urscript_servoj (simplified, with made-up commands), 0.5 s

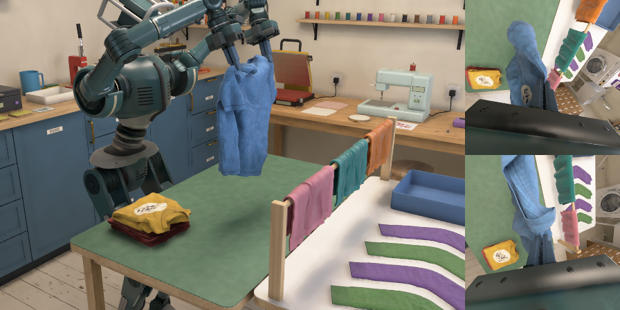R joints 126 19 -87 76 -78 96 -31, 513 -56 1300, 41 7 -91, 91 0 41, 4. L joints 145 33 -117 85 126 -74 -44, 515 140 1301, 41 -23 -88, 91 7 41, 2. Torso joints 421. Base. Camera 1316 -1307 1534, -52 79 -33, 84 55 0
right: servoj([2.2000, 0.3371, -1.5203, 1.3340, -1.3660, 1.6686, -0.5489])
right: rq_move(247)
left: servoj([2.5316, 0.5787, -2.0480, 1.4786, 2.1938, -1.2901, -0.7644])
left: rq_move(250)
set_torso([0.421])
set_base([0.000, 0.000, 0.0000])

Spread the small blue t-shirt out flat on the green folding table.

right: servoj([2.1724, 0.3520, -1.5078, 1.3634, -1.3652, 1.6219, -0.5228])
right: rq_move(254)
left: servoj([2.5325, 0.5802, -2.0460, 1.4736, 2.1942, -1.2954, -0.7694])
left: rq_move(254)
set_base([0.000, 0.000, -0.0001])
